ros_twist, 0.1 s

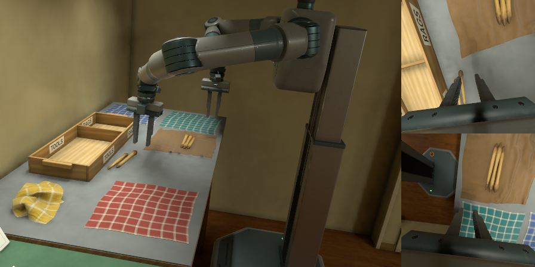R 368 -172 98, 0 0 -100, 100 -1 0, 29. L 604 201 64, 4 0 -100, -99 11 -4, 42. Base. Camera 253 1526 604, 9 -94 -34, -99 -13 10

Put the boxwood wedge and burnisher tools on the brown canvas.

right_twist: {linear: {x: 0.000, y: 0.000, z: 0.000}, angular: {x: 0.00, y: 0.00, z: 0.00}}
right_gripper: {position: 0.029}
left_twist: {linear: {x: 0.103, y: 0.134, z: -0.049}, angular: {x: 0.10, y: -0.04, z: -0.17}}
left_gripper: {position: 0.042}
cmd_vel: {linear: {x: 0.000, y: 0.000}, angular: {z: 0.00}}
